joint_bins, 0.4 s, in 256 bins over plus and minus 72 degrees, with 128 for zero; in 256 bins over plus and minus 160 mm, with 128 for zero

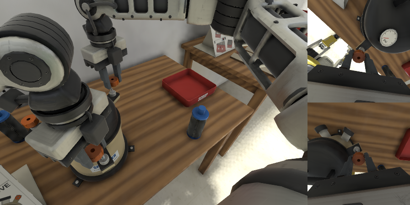R joints 101 26 -98 81 -79 89 -151, 504 -110 225, 0 0 -100, 43 -90 0, 34. L joints 97 15 -86 118 99 -92 144, 293 -3 228, 0 1 -100, 65 -76 0, 34. Torso joints 372. Base. Camera 111 -39 508, 62 -34 -70, -48 -88 0

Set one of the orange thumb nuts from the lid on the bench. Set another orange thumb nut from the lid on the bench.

126 144 120 149 123 118 153 56 119 142 126 150 119 129 69 1 127 128 128 128
